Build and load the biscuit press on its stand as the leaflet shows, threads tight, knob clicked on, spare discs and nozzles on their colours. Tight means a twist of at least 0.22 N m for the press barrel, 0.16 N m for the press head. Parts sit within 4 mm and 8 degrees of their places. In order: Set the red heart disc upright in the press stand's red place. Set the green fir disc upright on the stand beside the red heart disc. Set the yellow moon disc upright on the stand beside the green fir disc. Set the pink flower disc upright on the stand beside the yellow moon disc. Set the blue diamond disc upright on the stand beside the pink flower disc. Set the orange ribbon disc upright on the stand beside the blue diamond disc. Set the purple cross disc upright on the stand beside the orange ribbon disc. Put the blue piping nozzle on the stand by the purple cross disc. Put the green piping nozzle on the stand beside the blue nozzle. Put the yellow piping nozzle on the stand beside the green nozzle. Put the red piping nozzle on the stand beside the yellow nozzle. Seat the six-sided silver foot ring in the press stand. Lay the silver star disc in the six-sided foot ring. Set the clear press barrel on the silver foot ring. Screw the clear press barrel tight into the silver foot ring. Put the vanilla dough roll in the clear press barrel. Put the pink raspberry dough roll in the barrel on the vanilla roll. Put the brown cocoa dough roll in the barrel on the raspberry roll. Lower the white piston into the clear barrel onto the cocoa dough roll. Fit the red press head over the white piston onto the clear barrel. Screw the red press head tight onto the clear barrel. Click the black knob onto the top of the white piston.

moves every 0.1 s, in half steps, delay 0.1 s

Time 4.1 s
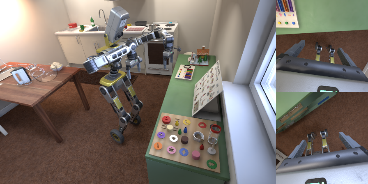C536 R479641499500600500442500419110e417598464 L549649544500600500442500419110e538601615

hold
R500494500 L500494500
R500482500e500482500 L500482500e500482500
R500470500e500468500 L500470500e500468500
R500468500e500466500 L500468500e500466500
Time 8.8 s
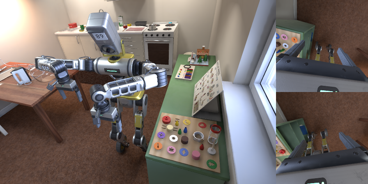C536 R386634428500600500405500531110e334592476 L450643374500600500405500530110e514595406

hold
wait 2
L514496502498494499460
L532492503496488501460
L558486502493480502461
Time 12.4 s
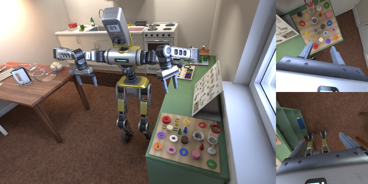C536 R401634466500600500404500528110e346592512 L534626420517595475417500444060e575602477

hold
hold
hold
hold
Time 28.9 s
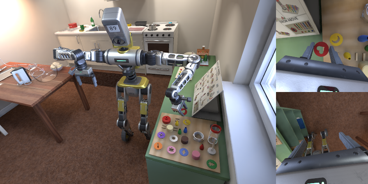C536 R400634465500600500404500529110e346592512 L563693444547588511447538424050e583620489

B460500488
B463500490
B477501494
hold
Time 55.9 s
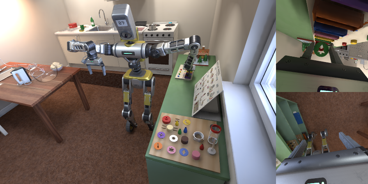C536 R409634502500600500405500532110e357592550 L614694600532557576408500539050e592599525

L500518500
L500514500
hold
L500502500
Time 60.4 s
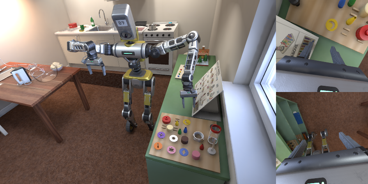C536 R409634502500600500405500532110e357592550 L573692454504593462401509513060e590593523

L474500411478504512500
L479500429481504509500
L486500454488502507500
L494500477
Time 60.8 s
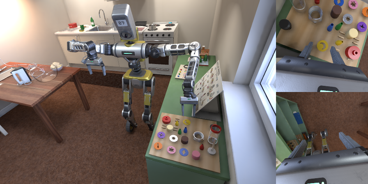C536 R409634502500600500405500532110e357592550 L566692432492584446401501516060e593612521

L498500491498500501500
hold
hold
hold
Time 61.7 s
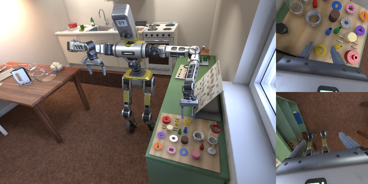C536 R409634502500600500405500532110e357592550 L565694429491582444401500516060e593617521

L494542505
L497540503
L499530502
L500518500
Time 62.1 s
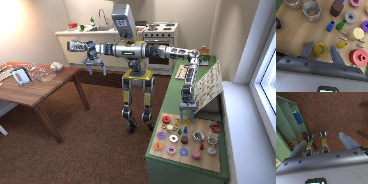C536 R409634502500600500405500532110e357592550 L564703430491582443401500516060e593624521

L500508500
L500504500
hold
L500504500502500501497
hold
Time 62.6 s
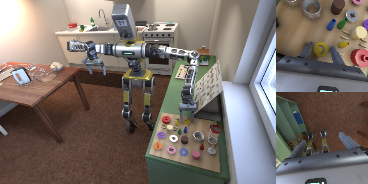C536 R409634502500600500405500532110e357592550 L564704429491581443401500516059e592626521

L500504500501500498497
hold
L500504500500500500497
hold
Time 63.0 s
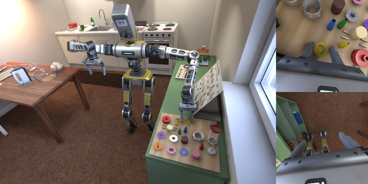C536 R409634502500600500405500532110e357592550 L564704429491582443401501516054e592627521

L502504501500500500497
hold
hold
hold
L502498501
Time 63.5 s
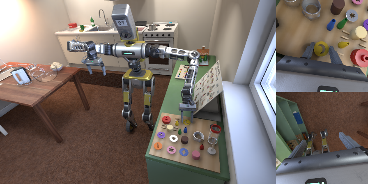C536 R409634502500600500405500532110e357592550 L564704429491581443401500516050e593626521

L501490502502500499500
L504476516505502497500
L507466533507502496500
L509470561512504493500
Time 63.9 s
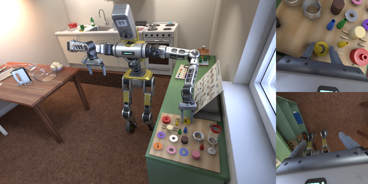C536 R409634502500600500405500532110e357592550 L564703430491582444401500516050e593622521

L513476583517506490500
L518480597520508487500
L519482599522508488500
L518484597522506488500
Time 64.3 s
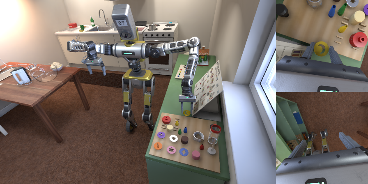C536 R409634502500600500405500532110e357592550 L568696447495589454402506521050e590598521

L514486587520506489500
L510490565515506492500
L507494542510504495500
L505498520
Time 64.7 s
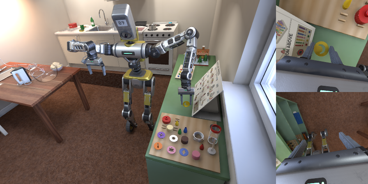C536 R409634502500600500405500532110e357592550 L571693465501594467404510526050e585583524

hold
hold
hold
B505500500
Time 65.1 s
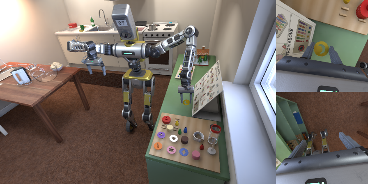C536 R409634502500600500405500532110e357592550 L572693468502595469404511527050e584581524

B518500499
B533500498
B543500497
L499502498 B543500497
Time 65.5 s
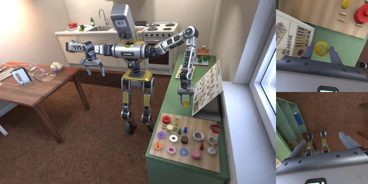C536 R407634496500600500405500532110e354592544 L569692461502595468404511527050e582581517

B534500498
B517500499
hold
L501498504
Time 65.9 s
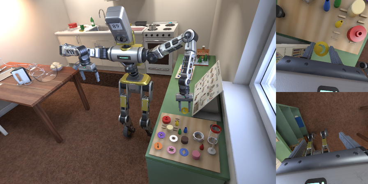C536 R401635481500600500406500533110e350592531 L563693446502595469405511528050e577581502

hold
hold
hold
hold
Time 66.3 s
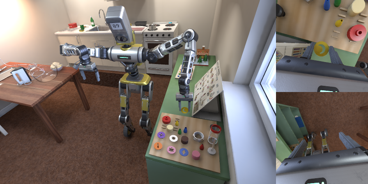C536 R401634482500600500405500533110e350592531 L564693447502595469405511528050e577581503

L504500516502500499500
L511500534507502496500
L520498560514504494500
L528500583519504493500
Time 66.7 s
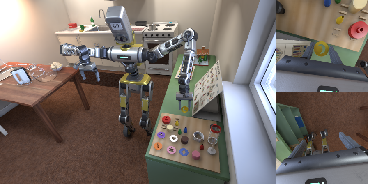C536 R401634482500600500406500533110e350592531 L565693450503596471405511529050e576580504

L532500599521504492500
L532498605524504490500
L534498606524504490500
L534498606524504490500
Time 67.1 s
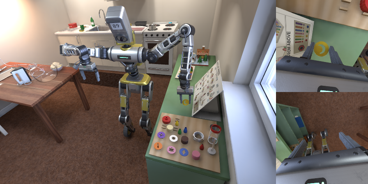C536 R401634482500600500406500533110e350592531 L571692470508599486407513534050e570571505

L534498606524504490500
L534498606526504491500
L533498608526502491500
L533498608526502491500
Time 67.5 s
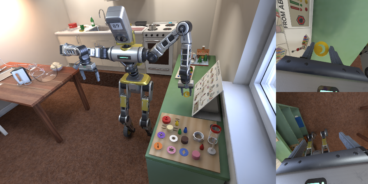C536 R401634482500600500406500533110e350592531 L579692493515599503409513539050e566567505

L534498606525502493500e493504479
L534498606525502493500e493510467
L531496607528500491500e502516471
L531496607528500491500e513522483
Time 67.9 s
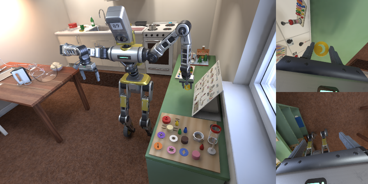C536 R401634482500600500406500533110e350593531 L586691516521596520410511542050e565567502

L533496609528500491500e523524498
L535494610526500491500e530526513
L533494608525500493500e532528518
L533494608527498493500
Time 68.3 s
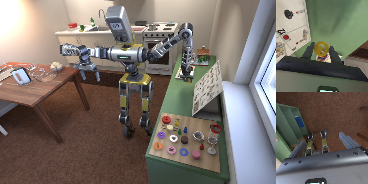C536 R401634482500600500406500533110e350592531 L593690540527588539411508544050e570572502

L532494605527496493500
L530494605525496493500
L530494605525496493500
L532494605525496493500
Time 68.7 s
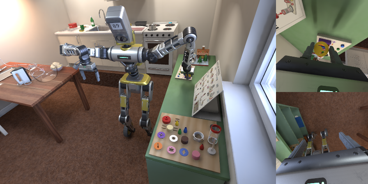C536 R401634482500600500406500533110e350592531 L600689560529579553410504544050e577580505

L531492603525494493500
L530492598525494493500
L524494584521496493500
L519496564516498494500
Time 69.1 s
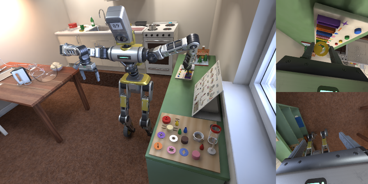C536 R401634482500600500406500533110e350592531 L607687585531565569409501540050e584593506

L512498539509498496500
L505500518
L500500506502500499500
L499500502
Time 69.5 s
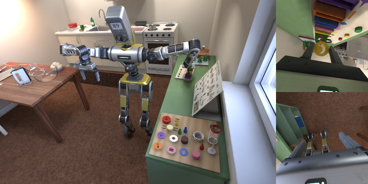C536 R401634482500600500406500533110e350592531 L610687595532559574408500539050e586600507

hold
hold
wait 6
L499500502
hold
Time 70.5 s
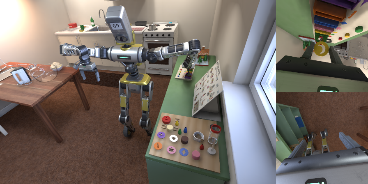C536 R401634482500600500406500533110e350592531 L610687595532558575408500539050e586600507

hold
hold
L504506499
L507512498
L507520498
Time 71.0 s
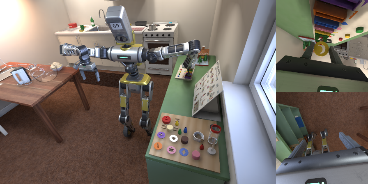C536 R401634482500600500406500533110e350592531 L610688595532558575408500539050e586601507

L506526495
L503530497
L502526499
L500524500
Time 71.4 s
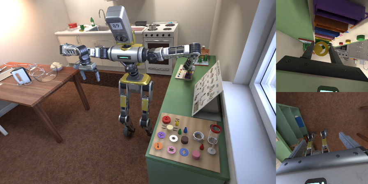C536 R401634482500600500406500533110e350592531 L611693595532558575408500539050e587606507

L500522500
L500516500
L500510500
L500504500
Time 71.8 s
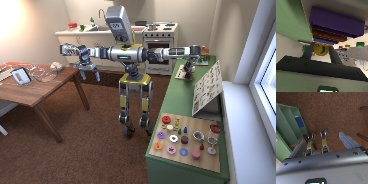C536 R401634482500600500406500533110e350592531 L611697595532558575408500539050e588611507

hold
hold
L500500500500500500510
hold
hold
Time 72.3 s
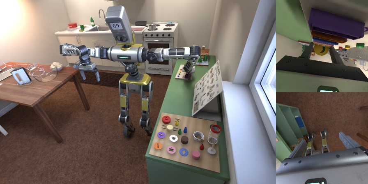C536 R401634482500600500406500533110e350592531 L611698595532558575408500539060e588611507

hold
L500496500
L500488500
L500470500
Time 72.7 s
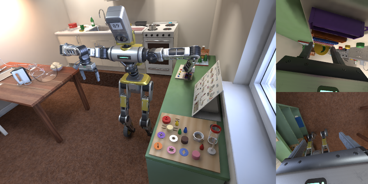C536 R401634482500600500406500533110e350592531 L611697595532558575408500539060e588611507

L499450498
L493444481496500501500
L485452458491500502500
L476472433485500502500
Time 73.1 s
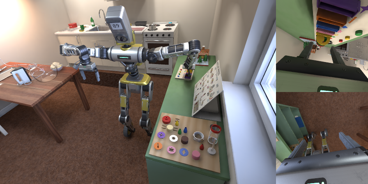C536 R401634482500600500406500533110e350592531 L610687592532560574408501539060e586601506

L465492411479500502500
L463504400474500503500
L462506395474500503500
L462508395474498503500
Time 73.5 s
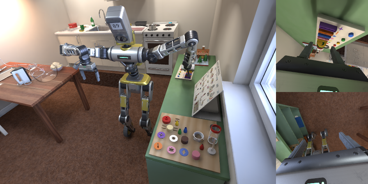C536 R401634482500600500406500533110e350592531 L604685575531570565408505539060e579585504

L460508393474498503500
L460508393474500503500
L461506391474500505500
L461506391474498505500
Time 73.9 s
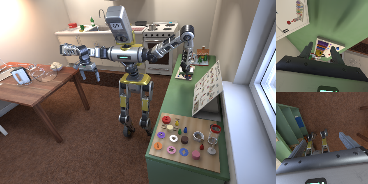C536 R401634482500600500406500533110e350592531 L594687549529582549408511537060e571574500

L461506391474498505500
L459506390474496505500
L459506390474496505500
L459506390474496505500
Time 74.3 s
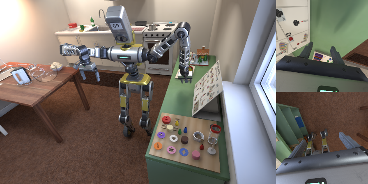C536 R401634482500600500406500533110e350592531 L587687529526590535407514534060e562568495

L461504391474496505500
L461504391474496505500
L461504389474496505500e491488510
L461504389474496505500e516492532
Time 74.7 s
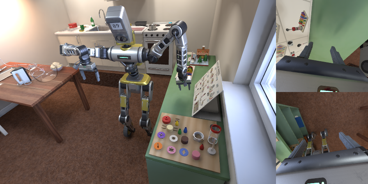C536 R401634482500600500406500533110e350592531 L577689502522596515405517528060e554565492

L461502391474496505500e544504550
L460502393475494507500e567520557
L460502393475494507500e571536550
L460502393475494507500e556542522
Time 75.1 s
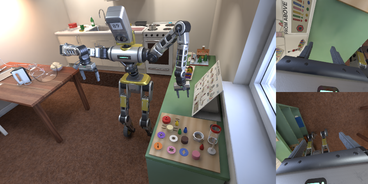C536 R401634482500600500405500533110e350592531 L568689479517598498404517520060e562565500

L460502393475494507500
L461502391475494507500
L459502390475494507500
L460500393477494508500
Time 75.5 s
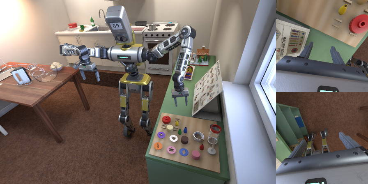C536 R401634482500600500406500533110e350592531 L559690455513597481402515513060e572575501

L462500395477496508500
L467500411479496507500e517552478
L478500439484496504500
L487500467491498504500
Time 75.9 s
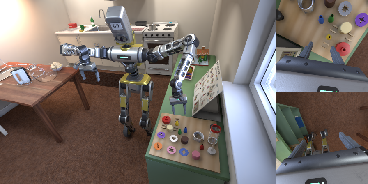C536 R401634482500600500406500533110e350592531 L552690435509594467401512507060e577587496

L496498486
hold
L500500500
hold
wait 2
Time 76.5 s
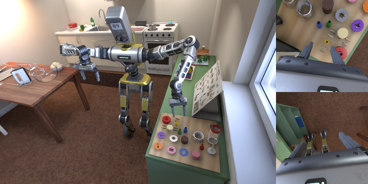C536 R401634482500600500406500533110e350593531 L551689432508593464401511506060e578590495

B509500500
B525500500
B539500500
B546500500
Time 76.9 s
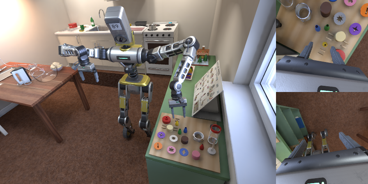C536 R400634479500600499405500533110e348593527 L550689429508593464401511506060e576590491

B543500500
B532500500
B515500500
hold
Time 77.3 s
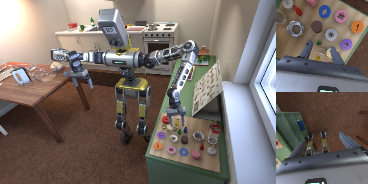C536 R394635461500600500406500533110e343593510 L543690411508593465401511506060e571590474

hold
hold
hold
hold
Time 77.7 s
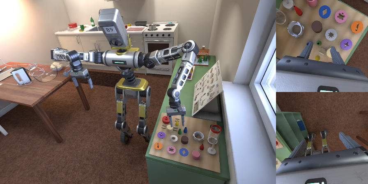C536 R394634461500600500405500533110e343593510 L544690411508593464401511506060e570590474

hold
L494500484498500501500
L485500464493498504500
L476502439488496507500
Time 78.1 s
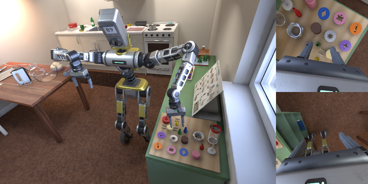C536 R394634461500600500406500533110e343593510 L542689408507593463401510506060e571591474

L468500416481496507500e499552466
L467500407479494508500e479532450
L463498404479494508500e463510441
L463498412481496509500
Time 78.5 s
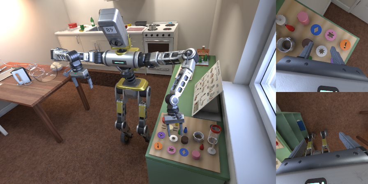C536 R394634461500600500406500533110e343592510 L536690391504587451400505501060e570600466

L467498426483498508500
L479498450488498505500
L489498474
L495498490497500503500
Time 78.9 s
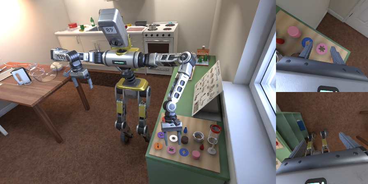C536 R394634461500600500406500533110e343593510 L530689377502582443400501498060e561600456

hold
hold
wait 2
L498508499
L498516499
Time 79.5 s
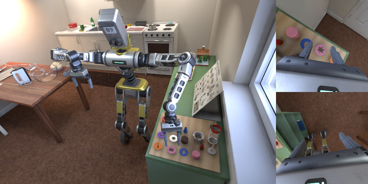C536 R394634461500600500406500533110e343593510 L530689376501582442400500498060e561600456

L496530501501500498500
L494540500
L496542501
L498540499e481512480
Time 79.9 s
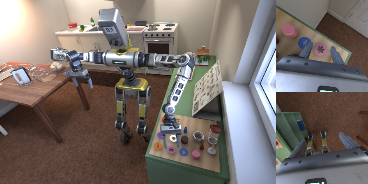C536 R394634461500600500406500533110e343593510 L529695376501582443400501498060e559603453

L500530500
L499518502
L499508502
L500506500e492498493
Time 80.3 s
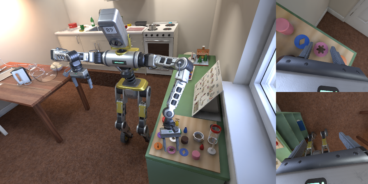C536 R394634461500600500406500533110e342593510 L529702377501582443400501498060e556605450

hold
hold
hold
L500498500500500500497
